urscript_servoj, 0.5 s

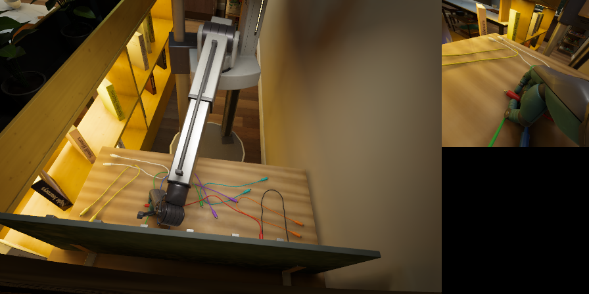R joints 17 74 298 -32 -103 170, 656 -327 -3, 2 -43 -90, -100 -4 -1, 4, tips 18 28 104, 19 58 104, 6 36 87, -8 32 78, -19 32 70. Torso joints 705. Base. Camera 1011 -161 899, -57 15 -81, 12 99 9
servoj([0.3054, 1.2932, 0.298, -0.5652, -1.8062, 2.9621])
rq_move(244)
set_thumb([0.018, 0.028, 0.104])
set_index([0.019, 0.058, 0.104])
set_middle([0.006, 0.036, 0.087])
set_ring([-0.008, 0.032, 0.078])
set_little([-0.019, 0.032, 0.070])
set_torso([0.705])
set_base([0.000, 0.000, 0.0000])

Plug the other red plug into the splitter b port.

servoj([0.3060, 1.2895, 0.300, -0.5672, -1.8100, 2.9612])
rq_move(255)
set_thumb([0.018, 0.033, 0.102])
set_index([0.020, 0.050, 0.101])
set_middle([0.006, 0.036, 0.086])
set_ring([-0.008, 0.031, 0.077])
set_little([-0.018, 0.032, 0.071])
set_base([0.000, 0.000, 0.0001])
